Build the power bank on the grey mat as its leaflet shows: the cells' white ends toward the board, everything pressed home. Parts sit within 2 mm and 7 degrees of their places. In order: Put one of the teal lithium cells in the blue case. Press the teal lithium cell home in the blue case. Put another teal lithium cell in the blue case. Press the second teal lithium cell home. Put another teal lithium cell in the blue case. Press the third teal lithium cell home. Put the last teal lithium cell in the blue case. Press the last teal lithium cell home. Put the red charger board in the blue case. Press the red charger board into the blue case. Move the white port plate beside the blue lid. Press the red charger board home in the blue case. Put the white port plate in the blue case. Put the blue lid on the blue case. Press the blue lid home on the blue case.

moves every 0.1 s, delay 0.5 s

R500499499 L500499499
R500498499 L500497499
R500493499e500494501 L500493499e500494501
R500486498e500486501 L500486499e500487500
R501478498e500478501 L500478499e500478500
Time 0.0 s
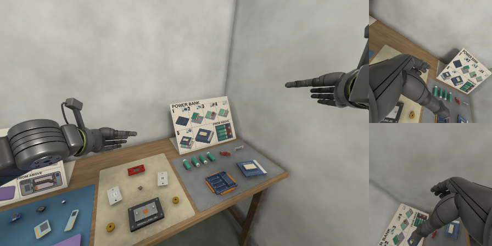C527 R570523337463527589593513535081t513490603i518589604m503590605r489590602l476588586e602507226 L456561343581528551558456431081t513510603i518411604m503411605r489410602l476412586e375566267 E506527

R501471498e500473500 L500471498e500473501
R501466498e499470500 L500466498e501471502
R500465499e498469500 L501465498e501470503
R500467499e498470500 L501467499e501471502
R500470499e499472501 L500470499e501472501
R500471499e500472501 L500472499e500473501
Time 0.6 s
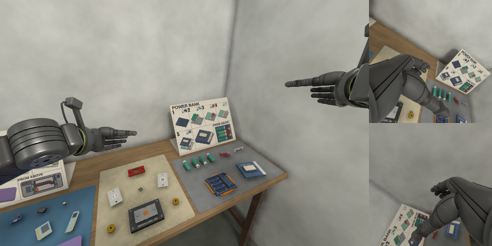C527 R570523337463527589593513535081t513490603i518589604m503590605r489590602l476588586e602506226 L455561343581528551558456431081t513510603i518411604m503411605r489410602l476412586e375565267 E506527

R500471498e500472501 L500471499e500472500
R500471498e500471501 L500471499e500472501
R500471498e500471501 L500471499e500471500
R500471498e500471501 L500470498e500471501
R500472499e500471501 L501471498e500472500
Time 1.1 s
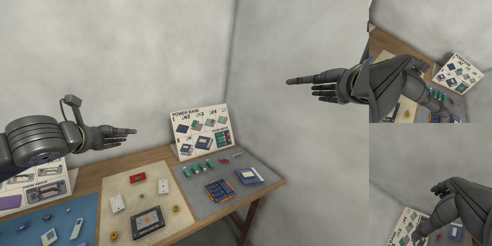C527 R570521337463527589593513535081t513490603i518589604m503590605r489590602l476588586e602505225 L456559343581528551558456431081t513510603i518411604m503411605r489410602l476412586e375565267 E506527

R501471499e500471501 L501471498e500472501
R501471499e500471501 L501471499e500472501
R501472498e500471501 L500472499e500471500
R500476498e501472502 L500476499e499472498
R500482498e501478502 L500482499e499477498
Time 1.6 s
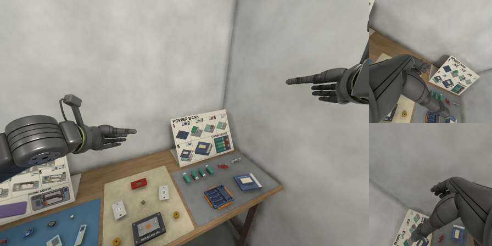C527 R569521337463527589593513535081t513490603i518589604m503590605r489590602l476588586e602505225 L455559343581528551558456431081t513510603i518411604m503411605r489410602l476412586e375565267 E506527

hold
hold
hold
hold
hold
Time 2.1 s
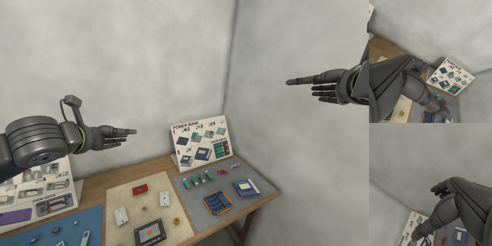C527 R570522337463527589593512535081t513490603i518589604m503590605r489590602l476588586e602506226 L456560343581528551558456431081t513510603i518411604m503411605r489410602l476412586e375565267 E506527

R490499499500497500500e502501507 L500499498
R478499501500494500500e503502512
R463499502500490500500e499500518
R451500503500487500500e498501524
R443500502500485500500e495499526
R438500500500484500500e495501529
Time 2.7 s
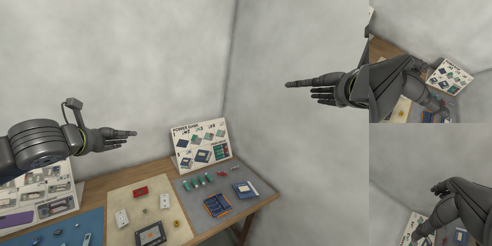C527 R569523337463527589593513535081t513490603i518589604m503590605r489590602l476588586e602507226 L456561343581528551558456431081t513510603i518411604m503411605r489410602l476412586e375566267 E506527

R437499497501483500500e492499528
R436499495501483500500e493501530
R438499492501483501500e491500528
R442499491500484501500e493503529
R452499491500486501500e493502524
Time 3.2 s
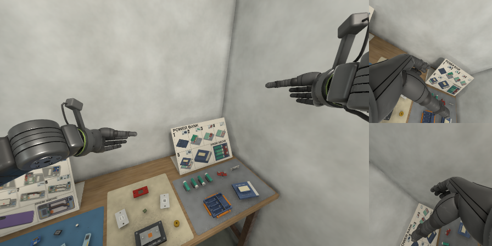C527 R553523338451527583587513548081t513490603i518589604m503590605r489590602l476588586e601507234 L455561343581528551558456431081t513510603i518411604m503411605r489410602l476412586e375566266 E506527

R463499492500489500500e493501517
R478499494
R489499495500496500500
hold
hold
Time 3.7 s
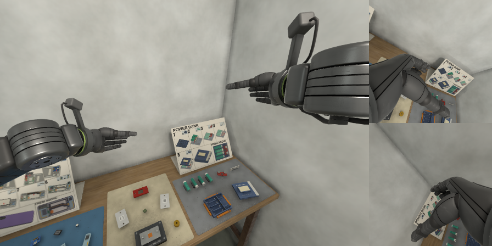C527 R528523336434527571575512565081t513490603i518589604m503590605r489590602l476588586e598507245 L456561343581528551558456431081t513510603i518411604m503411605r489410602l476412586e375566266 E506527

hold
hold
hold
hold
R501499497
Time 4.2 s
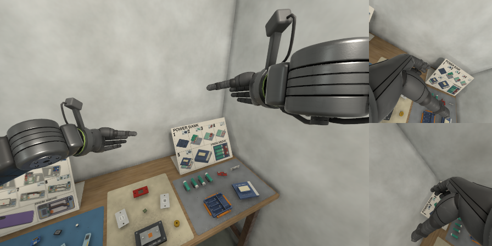C527 R520523334429527565570512571081t513490603i518589604m503590605r489590602l476588586e596506247 L456561343581528551558456431081t513510603i518411604m503411605r489410602l476412586e375566266 E506527

hold
hold
hold
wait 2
B505501494
B513501483
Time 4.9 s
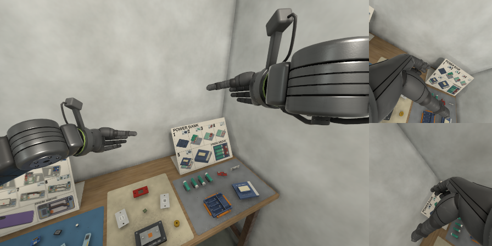C527 R520523334429527565570513571081t513490603i518589604m503590605r489590602l476588586e597506247 L456561343581528551558456431081t513510603i518411604m503411605r489410602l476412586e375566266 E506527

B522502470
B530503459
B539503449
B546503440
B551503432
B554504427
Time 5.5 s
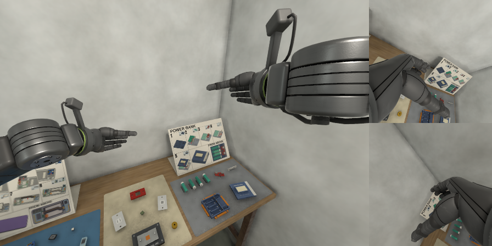C527 R520523334429527565570512571081t513490603i518589604m503590605r489590602l476588586e597507249 L456560343581527551558457431081t513510603i518411604m503411605r489410602l476412586e376566269 E506527

B556503424
B557503423
B557503424
B554504428
R502499498 B550503434
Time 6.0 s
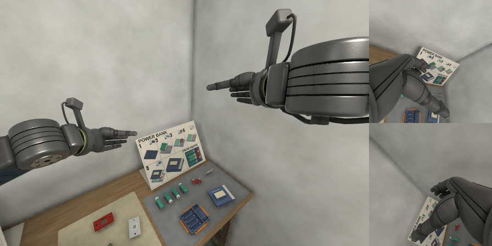C527 R521523334429527565570513571081t513490603i518589604m503590605r489590602l476588586e597507247 L456561343581528551558456431081t513510603i518411604m503411605r489410602l476412586e376566267 E506527

B544503441
B537503450
B529503461
B521502473
B511501485
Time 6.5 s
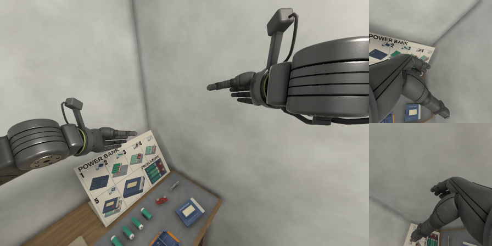C527 R521523334429527565570513571081t513490603i518589604m503590605r489590602l476588586e597506246 L456561343581528551558456431081t513510603i518411604m503411605r489410602l476412586e375566265 E506527

hold
hold
hold
hold
hold
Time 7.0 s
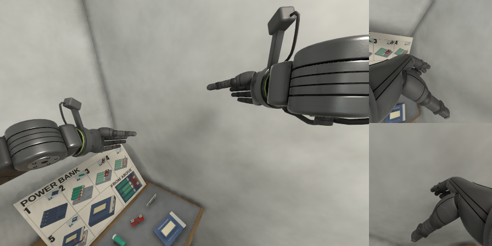C527 R520523333429527565569513571081t513490603i518589604m503590605r489590602l476588586e597506245 L455561342581528551558456431081t513510603i518411604m503411605r489410602l476412586e375566264 E506527

hold
hold
hold
hold
Lm500501500
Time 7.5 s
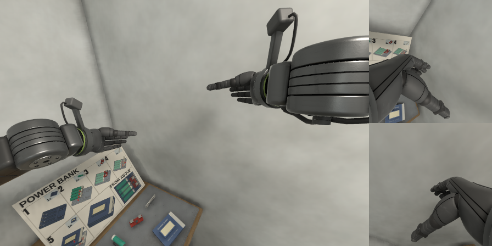C527 R521523334429527565570513571081t513490603i518589604m503590605r489590602l476588586e597507248 L456561343581528551558456431081t513510603i518411604m503411605r489410602l476412586e375566267 E506527

Li498500500m500513500r500507501l500501501
L501500500i497500500m500540488r500532497l501517506
Li496500500m501547471r501553476l505544499
Li497500500m502536460r502547460l506553476
Lm502516468r501524458l504536460
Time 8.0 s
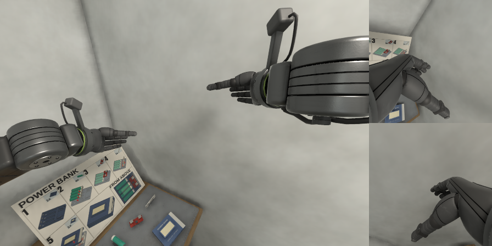C527 R520523334429527565570513571081t513490603i518589604m503590605r489590602l476588586e597507247 L455561343581528551558456431081t513510603i518411604m503411605r489410602l476412586e375566266 E506527

Li499500500
Lr500500493l500499485
R501500499 Lr501500498l500500496
Lr501500498l501500498 E505508
Lr500500498 E520532
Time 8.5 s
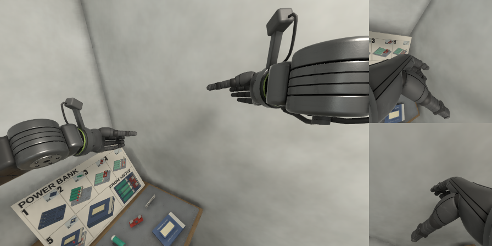C527 R521523334429527565570513571081t513490603i518589604m503590605r489590602l476588586e597507247 L456561343581528551558456431061t513510603i513411604m505462568r491466566l482467567e375566266 E506527

E540566
Ll500500499 E559596
E569613
E567609
E552585
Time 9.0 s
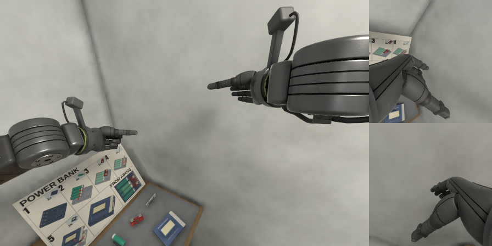C529 R523522334430527567571513569081t513490603i518589604m503590605r489590602l476588586e597506245 L458560344582528550557456430061t513511603i513411604m505463562r492466556l482467551e376565269 E507529

hold
hold
hold
hold
hold
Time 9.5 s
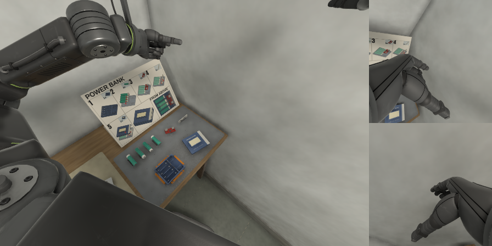C558 R555511324455527585589513544081t513490603i518589604m503590605r489590602l476588586e598494217 L497548354594528522532456416061t513511603i513411604m505463562r491466556l482467550e396554309 E525558

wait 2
L503510504502502502500t500496501i500503501
L506521510504505504500t500489503i500510503m500500499r500500499l500500499
L507538518505507507500t500499500i500502500m499500500l501500500
L504550523507507507500t499500500i499500500m499500500
L498559525507505507500t500503499i500497499m500500501
L490563523507502506500
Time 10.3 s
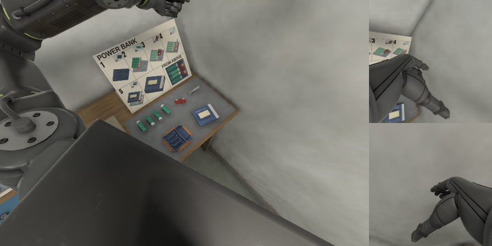C563 R560509323459527587591513539081t513490603i518589604m503590605r489590602l476588586e597492213 L503547355595528517528457414061t513511603i513411604m505463562r491466556l482467550e400552315 E528563

L482565519506499506500
L477565514506497505500
L473565509505495505500
L470565504504494506500
L469564499503494506500
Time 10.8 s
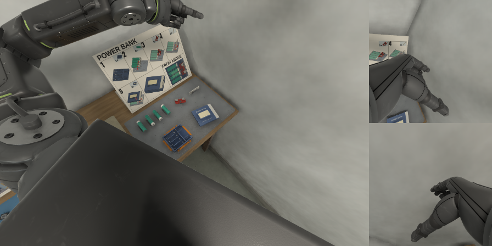C563 R560509323459527587591513539081t513490603i518589604m503590605r489590602l476588586e597492213 L504564363593534512524465409055t512507604i513415605m505463563r491466555l483467550e399557314 E528563

L467563494503493507500
L467562488502493507500
L466559485502493507500
L469552482501494507500
L473544482501494506500e493513487
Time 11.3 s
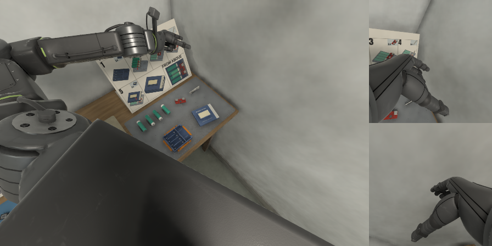C563 R560509323459527587591513539081t513490603i518589604m503590605r489590602l476588586e598493213 L495589369590539519531474408056t513507604i513414605m505463563r491466555l483467550e394559308 E528563

L476539482501495506500e493519484
L473541478501494507500e491526477
L468545473501493508500e489526472
L463547466500493509500e488523468
L461547462500492510500e488522465
